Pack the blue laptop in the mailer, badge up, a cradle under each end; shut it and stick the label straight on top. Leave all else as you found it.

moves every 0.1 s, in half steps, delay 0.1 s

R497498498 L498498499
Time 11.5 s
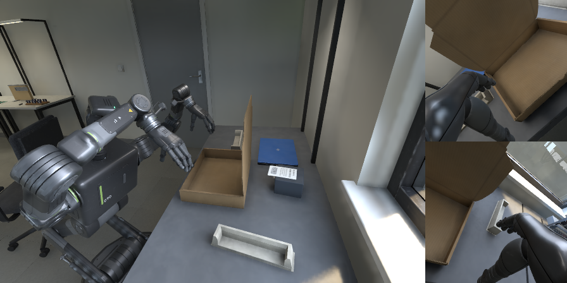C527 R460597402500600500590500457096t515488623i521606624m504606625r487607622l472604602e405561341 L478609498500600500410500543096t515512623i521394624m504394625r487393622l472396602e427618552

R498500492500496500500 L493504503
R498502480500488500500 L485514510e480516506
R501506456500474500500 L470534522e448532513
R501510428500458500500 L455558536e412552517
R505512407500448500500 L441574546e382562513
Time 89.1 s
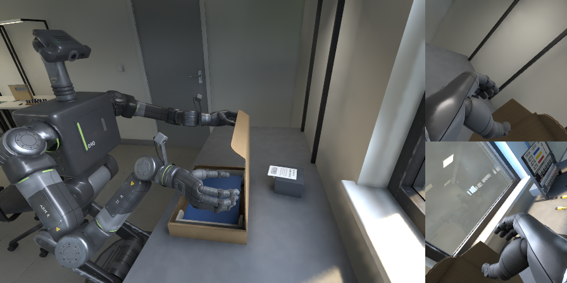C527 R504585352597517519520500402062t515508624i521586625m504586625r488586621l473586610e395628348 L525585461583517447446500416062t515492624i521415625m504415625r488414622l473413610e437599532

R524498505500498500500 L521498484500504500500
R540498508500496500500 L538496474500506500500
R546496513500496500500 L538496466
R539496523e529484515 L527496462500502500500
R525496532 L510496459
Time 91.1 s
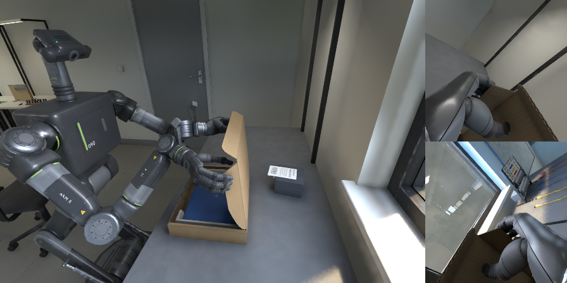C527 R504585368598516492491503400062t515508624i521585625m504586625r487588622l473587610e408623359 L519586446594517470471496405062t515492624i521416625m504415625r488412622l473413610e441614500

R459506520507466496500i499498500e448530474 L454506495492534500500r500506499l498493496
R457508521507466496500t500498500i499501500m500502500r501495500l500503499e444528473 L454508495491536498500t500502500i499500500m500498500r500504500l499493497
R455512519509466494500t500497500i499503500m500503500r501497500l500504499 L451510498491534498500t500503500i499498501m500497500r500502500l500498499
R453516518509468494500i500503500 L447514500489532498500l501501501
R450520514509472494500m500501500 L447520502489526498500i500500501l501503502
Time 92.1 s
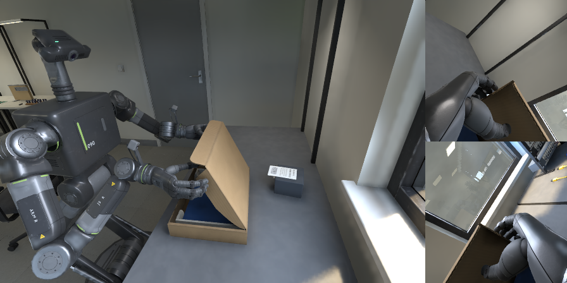C527 R481593376593506537536513408070t515505624i521589625m504591625r488589621l473590609e378633343 L495594447572506431432487428070t515495624i521410626m504409625r487412621l473413610e419623526

R487508505m499496500 L483506497496506501500m500504500e477510507
Ri500497500 L493502495498504500500m500505499r501502501
R497500505m500495500r500497501 Li500506499r501502500
Lm500506499
R499498504i500497500 L495498495r500501500
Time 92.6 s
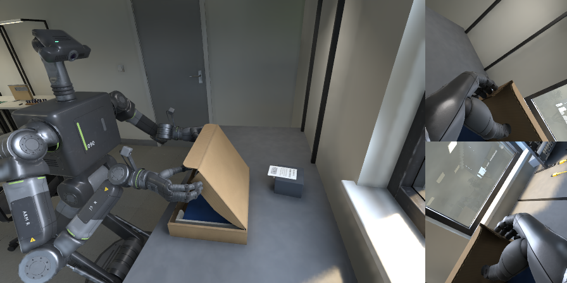C527 R478595377591504541540514409070t515505624i521590625m503591625r488588621l473590609e372634342 L492596447569504428429486431070t515495624i521410625m504410625r488412622l473413610e413625528

Rm501495500 Lm500505500
Rm501495500r500498500 Li499505501r500500499
Ri501497500m500495500 Li499506501r500500499
R496498503m500495500r500499500 Lm500506500r500499500
R495500503m500494500r500499499 L493500497e489510494
R489506504500496498500t500494500i500502501m501500500r500505499l499506498 L487506498498504498500t500506500i500500501m500500501r500493500l500493498e475518495
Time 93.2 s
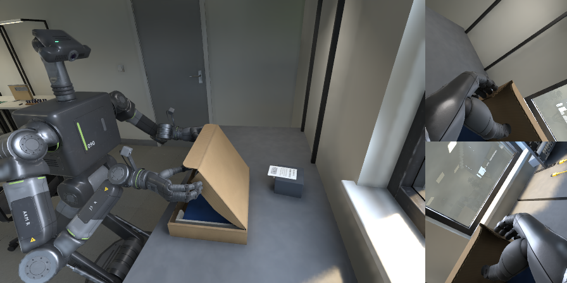C527 R478596377591504541540514409069t515505624i521589625m504590626r488588622l473590609e372634342 L491596448569504428429486431069t515495624i521411625m504410625r487412622l473412610e413625528

R480512504502492498500i500505501m500502500r500508500 L480512500498508498500i500498501m500498501r500493500e457522500
R472520504501486496500i500505501m500503500 L472522504497512496500i500497501m500497501l499493497e441518512
R466530503501480494500i499503500r500504500 L465530507497518495500m499498500l499495498e424512527
R460538504503476493500t500495500i499505500m499503500r500505500l500504498 L461538508497524495500t500505500i499496500m499496500r500496500l499493497e414504538
R458540506503474493500t500494500i499507499m499504500r500507500l500505498 L459542508495526495500t500506500i499494500m499495500r500495500e414498538
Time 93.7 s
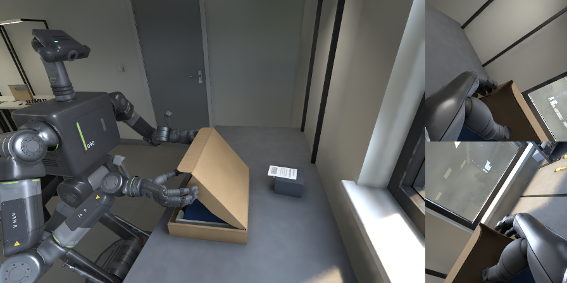C527 R471600378587501550549512414081t515499624i521595626m505596625r488596622l472595607e363633337 L485600449563501422423487438081t515501624i521405626m504404626r487405622l473407608e402629530

R460542506503474493500i500506499m499503500r500506500e415488484 L461542510495526495500i499494500m499496500l500494497e417496535
R464546503503474495500i500501500m499501500e418494500 L465546511495526495500m499498500e422494528
R465546501501474496500t500496499i500503499m498503500r500505499l500504498e424494505 L467546511497528496500t500504499i500496498m499496499r500495500l500495497e427490523
R467546500501474496500r500505499e433488503 L467546511497528496500t500504499i500495498e436488519
R471546500502476498500r500503500e447486498 L471544510498526498500m499498500r500496500e448488516
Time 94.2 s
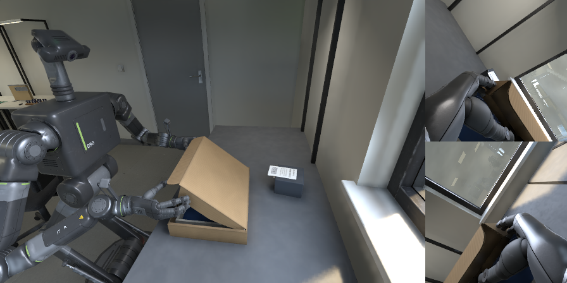C527 R461610379574496567567510426096t515492624i521604625m504606625r488606621l472602604e343630333 L475611452544496411411489456096t515508624i520397625m504395625r487397622l473401605e382628538

R473546497500476498500t500498500r500498501 L473544509500524498500i501497499r500499500l499496498e460486516
R477542498498478498500t500497500i500501500m498499501r500499501l500502499 L477542509502522498500t500503500i501496499m500499501r500499500l499495497e475482519
R479542498496478501500 L479542506505522497500m500501501e489478525
R482540500492482502500i501500500r500499501 L483538505508520498500t500501500
R485538499488484502500m499495501 L487538507510518498500m499504501
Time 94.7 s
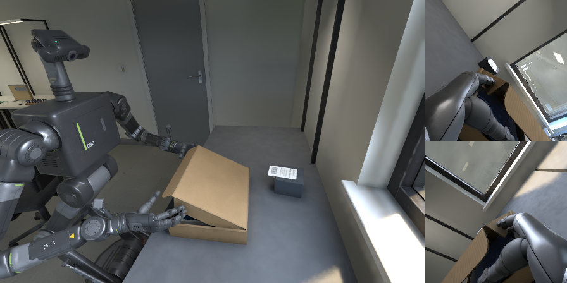C527 R454621379561496579579508439096t515488623i521607624m504610625r488608621l472604602e333625331 L469621454528497404404492473096t515513623i521391623m504389624r487393622l473399604e372625542

R489536498489484504500m499494502r500498500 L489534506512516498500m499506501
R491532496489486504500m499493502 L491532506514514497500i500502501m500507502
R493526493488488502500i500497501m500492502 L493526507512512500500i500503501m500508502
R493518487490492502500i499496501 L498516513508510500500m500509501
R494506481i499495501m500492501r500501500 L500506520i500503501m500509501
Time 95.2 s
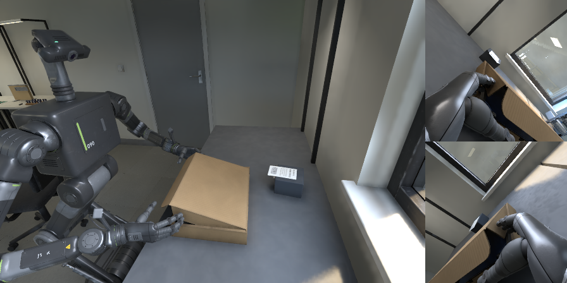C527 R451629378553505585585504447096t515488623i522607624m503609625r488606622l472605602e332620326 L466629457518505402402496481096t515512623i521391623m504390625r487393622l473399604e374620548

R494496471i499498501 L502496528502504500500i500502501
R492482461500498500500i500502500m500501499 L504484538m500502500
R487472454m501504499 L504470548m500497500
R485466456i500502499 L503468546m500496500
R487472466m501503500 L501472535m500496500
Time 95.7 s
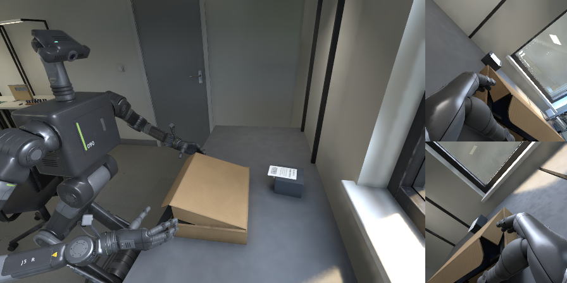C527 R448626369551507586586503449096t515488623i521605624m504604626r488607621l472605602e329614321 L466626466516507401401497484096t515512623i521395624m504396626r487393622l473399604e373613554

R492482479i500501500 L500482522
R498492490
Li500499500
hold
hold
hold
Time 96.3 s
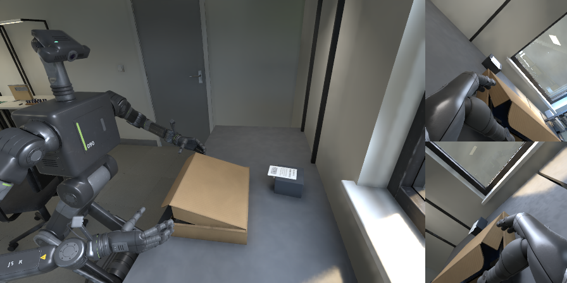C527 R446623365551507586586503449096t515488623i521606624m504607626r488607621l472605602e327609318 L466623470515507401401497484096t515512623i521395625m504394626r487393622l473399604e372608557

hold
R504500499 L504500501
R506502499 L506500501
L506500501
hold
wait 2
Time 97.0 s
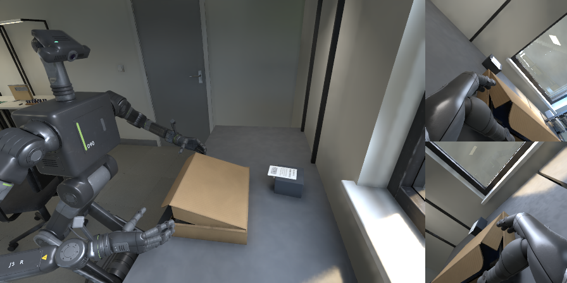C527 R447623365551507586586503449096t515488623i521606624m504607626r488607621l472605602e327609318 L467623470515507401401497484096t515512623i521395625m504394626r487393622l473399604e373608557

hold
hold
hold
L502500500
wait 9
R509486506496502501500 L504486487506502499500
R520472516492502500500 L509470472514504497500
R535454530487504496500 L517450452524506495500
R542446536483504495500 L523438440529506494500
R540448537481506496500 L527440442529506494500e610426519
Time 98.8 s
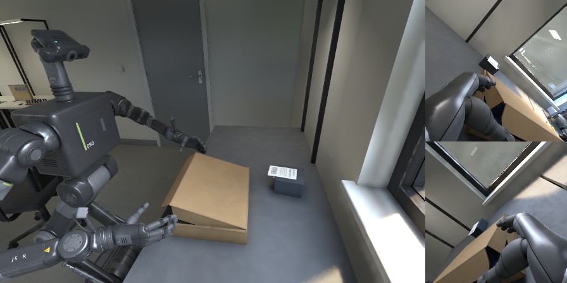C527 R449620367552510585585501448096t515488623i521606624m504607626r488607621l472605602e332608315 L468620467514513402401499486096t515512623i521395625m504394626r487393622l473399604e381602560

R533458532483506497500 L527452450527504493500e592448502
R529466533485504497500 L527462452525504493500e580470490
R529470535485504497500 L531464451525506493500e576488481
R529474535485504495500 L539466449525506491500e575506469
R533476544480506494500 L556468436528508488500e592522449
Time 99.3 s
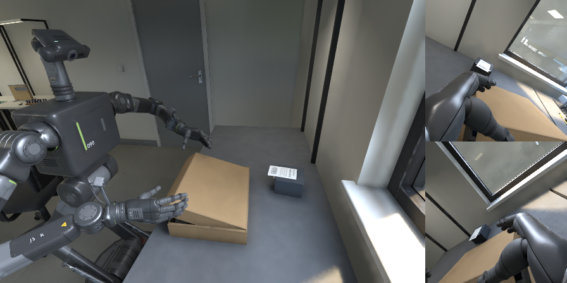C527 R459609377556521580583489445096t515488623i521606624m504607626r488607621l472605602e347605309 L475607452511537408401508492096t515512623i521395625m504394626r487393622l473399604e405591561

R540478555478506492500 L574468422534508485500
R537484562476508493500 L588474411538510484500
R531492563474508493500 L598484411537510482500
R518498560476506491500e558542544 L603496414535508481500
R509504555478506490500e544538544 L604506420531506480500
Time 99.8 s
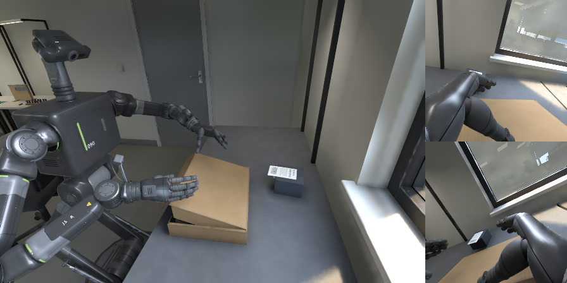C527 R468605390563532571578473443096t515488623i521606624m504607626r488607621l472605602e365614316 L494603433509561421402520504096t515512623i521395625m504394626r487393622l473399604e432595542

R496508552480506492500e529538545 L607516423527506480500
R488510551480506492500e519538545 L612524427525506481500
R479510547480506492500e510536541 L612532429523506481500
R470508543482506491500e501532536 L611536433521504482500
R462506536484506493500 L605540436519504484500
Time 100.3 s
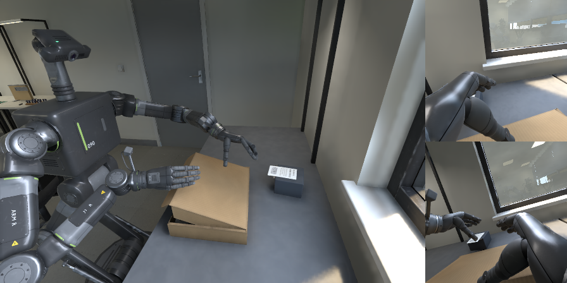C527 R467607403569540561572457446096t515488623i521606624m504607626r488607621l472605602e372624327 L521609414515576437407532517096t515512623i521395625m504394626r487393622l473399604e450591515

R458502533486504493500 L598538442517504484500
R462500524489502494500 L576532454512502487500
R471498516493502495500 L555522471508500490500
R484498509 L530512486
R493498505498500500500 L512502498501498496500
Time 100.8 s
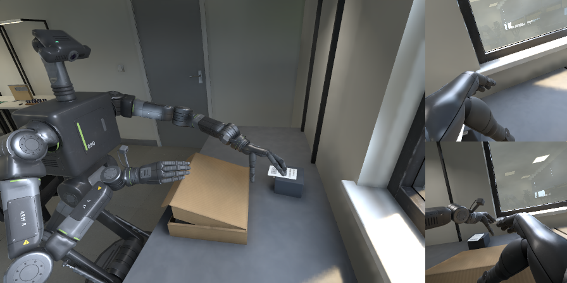C527 R459609410573542553568447449096t515488623i521606624m504607626r488607621l472605602e369629333 L543618401521583448412539526096t515512623i521395625m504394626r487393622l473399604e457585489

hold
R498498500500500500500
hold
hold
hold
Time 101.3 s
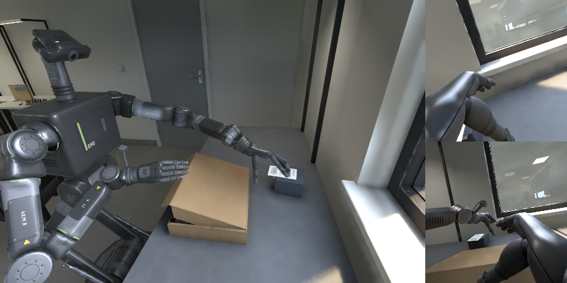C527 R458609410573543553568447449096t515488623i521606624m504607626r488607621l472605602e369630333 L545619400523583448412540525096t515512623i521395625m504394626r487393622l473399604e457585487

hold
R496498503 L496496503
R497498505 Le501494506
L496496503
hold
R498498500
hold
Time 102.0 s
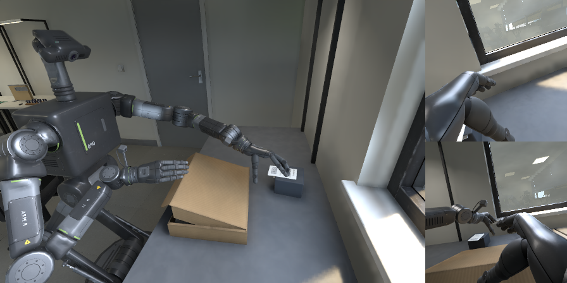C527 R458609410573542553568447449096t515488623i521606624m504607626r488607621l472605602e369630334 L544618400523582448412540525096t515512623i521395625m504394626r487393622l473399604e457585488

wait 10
R500500502 L496506501
R502504502 L494518499
R506510501 L490538500
R510516498 L490552502
R514518497 L489560504
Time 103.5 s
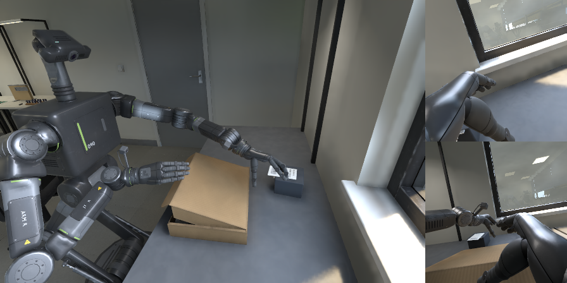C527 R459610410573542553568447449096t515488623i521606624m504607626r488607621l472605602e369630334 L543624400523582448412540525096t515512623i521395625m504394626r487393622l473399604e456587488

R514520497e502496498 L486556503
R512518500 L482540504
R512516500 L482522504
R514514499 L485508505
R516514497 L489502504
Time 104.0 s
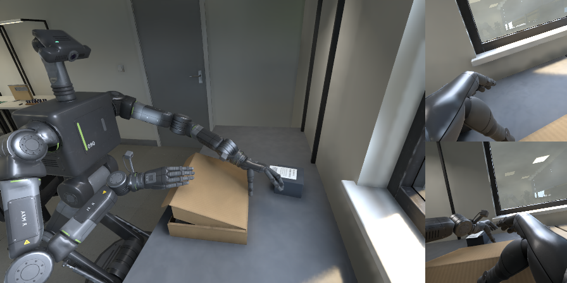C527 R463615410573542553568447449096t515488623i521606624m504607626r488607621l472605602e369630334 L540634401523582448412540525096t515512623i521395625m504394626r487393622l473399604e454595488

R518514496 L492500502500502500500
R522518496 L494500501t500505499
R524514495 Lt501506498
R525512495t499503501 Lt501508498
R528506496 Lt501509497
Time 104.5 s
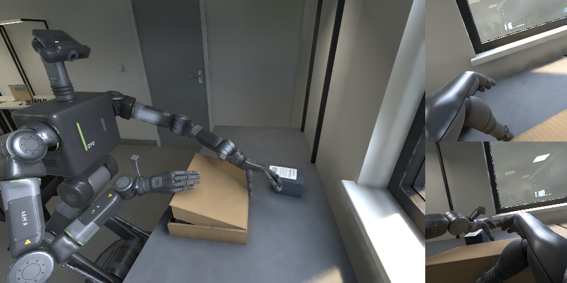C527 R467619409573543553568447449096t517484622i521606624m504607626r488607621l472605602e370630334 L539635401523582448412541526096t515507625i521395625m504394626r487393622l473399604e453596489

R528504496t497507502e519496502 Lt501510497
R526506497t497509503 Lt501511497
R520514498t497512504 Lt501512496
R512524500t497514505 Lt501512496
R506530501t497517505 Lt501514495
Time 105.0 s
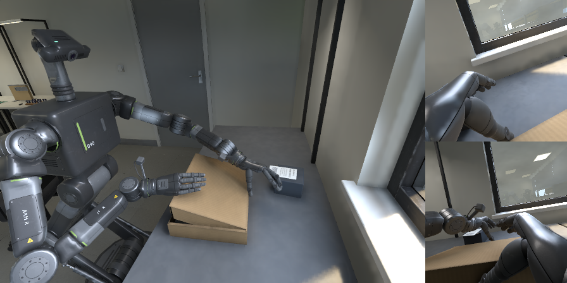C527 R473622408573543553569447450096t516479620i521606624m504607626r488607621l472605602e373629334 L539635401523582448412541526096t515507624i521395625m504394626r487393622l473399604e453595489

R502532502t497518506 Lt501514495
R502530500t497519506 Lt501515494
R502522500t498520506 Lt501516494
R502518500t498520506
R500510500t498520506e495504503 L498498500t501517493
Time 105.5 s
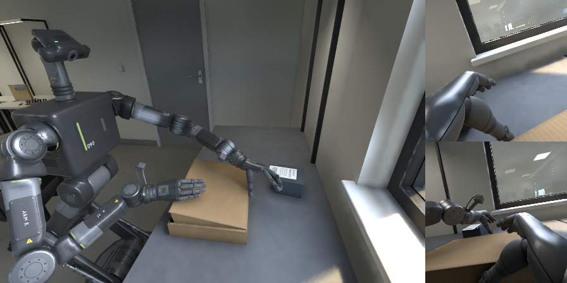C527 R471629408573544553569448450096t515483621i521606624m504607626r488607621l472605602e369631336 L539635401524582448413541526096t515509624i521395625m504394626r487393622l473398604e453596489

R496504501t498520506e494502501 L500498500t501517493
R484500503502502498500t498520505e488502502 L506494499t501517493
R475496505500502500500t498520505 L512488498t501516493
R471484510495502513500t499518504 L514466497
R476472513489502527500t499514503 L512442498
